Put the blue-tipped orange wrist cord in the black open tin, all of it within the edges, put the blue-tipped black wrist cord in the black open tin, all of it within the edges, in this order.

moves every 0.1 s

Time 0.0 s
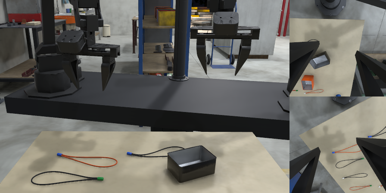C520 R466555415499600501598501479066 L546545413501600501598499478066

R501492498498500499500 L499493500499500502500
R500493497498502499500
R499495496498504499495
R497499494498510499500
R495503491498516499496
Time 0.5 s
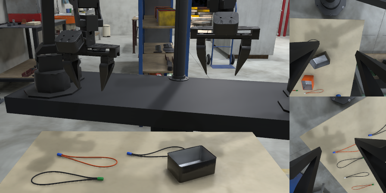C520 R466555415499600500596501473057 L546545413501600501598499478066

R492507489498521499500
R490511488499523499496
R490512488499524499500
R491512488499525499496
R491511489499525499500
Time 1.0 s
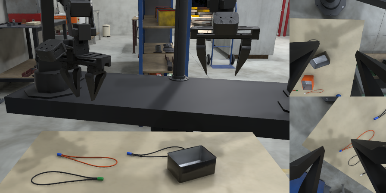C520 R463560411500600500584500446049 L546545413501600501598499478066

R492510489499525499496
R491510488499525499500
R492509488499525499496
R492509487499525499500
R491509487499525499496
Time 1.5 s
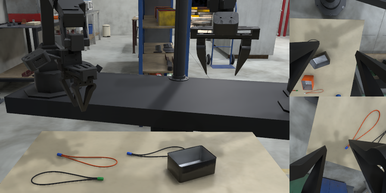C520 R459566407500600500556500417037 L546545413501600501598499478066

R491508486499525499500
R492506485499526499496
R492506484498526499500
R493505483498525499496
R493505483497525499500
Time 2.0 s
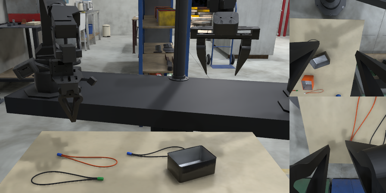C520 R456571403500600501523501403029 L546545413501600501598499478066

R493505483498525499497
R492506483497525499500
R491507483498525499500
R490509482497524499500
R489512480497523499500
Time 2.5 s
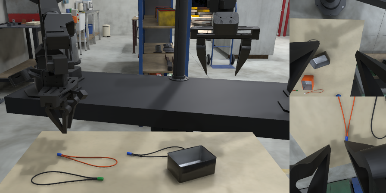C520 R452576398500600501487501401026 L546545413501600501598499478066

R489513480497520499500
R490511481498515499497
R493506485498510499497
hold
hold
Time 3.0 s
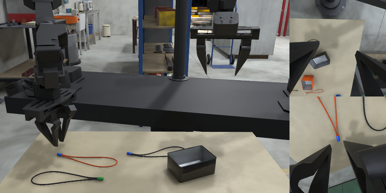C520 R449582395500600501470501404023 L546545413501600501598499478066

hold
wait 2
R501500495497501499497
R501506495
R500513497
R499517500499500500500
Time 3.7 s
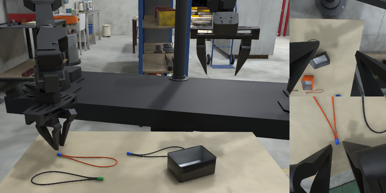C520 R449585394500600500470500405020 L546545413501600501598499478066

R499516500
R499514499
R500508498
R500504498499500500497
hold
